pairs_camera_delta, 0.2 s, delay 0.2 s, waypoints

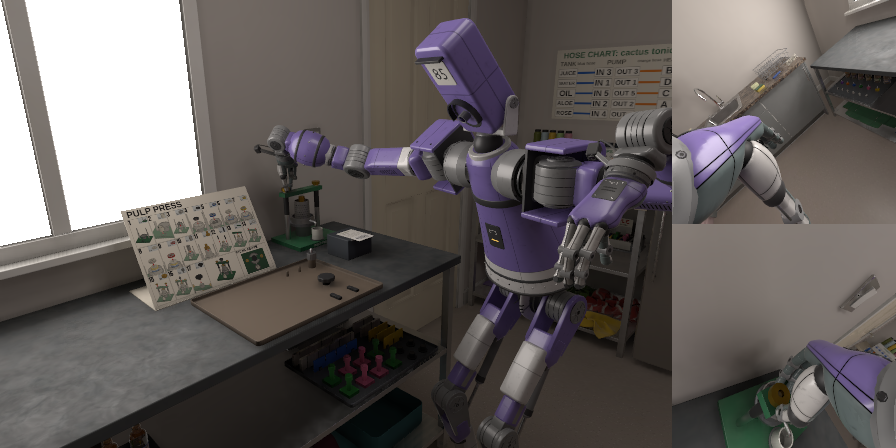R -185 -136 1803, 3 96 29, 15 -29 94, 21, tips 8 28 123, 24 65 126, 6 62 125, -10 43 56. L 381 65 737, 3 96 29, 84 -19 52, 96, tips 15 12 123, 21 -106 124, 4 -106 125, -13 -107 122. Base. Camera 611, -3 -96 -29

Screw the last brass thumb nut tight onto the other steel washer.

R: position x=-3 y=+2 z=+0 rotation rx=+0.0 ry=-1.5 rz=-0.5 grip=+1 thumb thumb_x=-2 thumb_y=+0 thumb_z=-2 index index_x=+0 index_y=+1 index_z=-1 middle middle_x=+0 middle_y=+1 middle_z=-1 ring ring_x=+0 ring_y=+0 ring_z=+0 | L: position x=-1 y=+0 z=+0 rotation rx=+0.0 ry=+0.0 rz=-0.1 | base forward=+0 left=+0 turn_left=+0.0
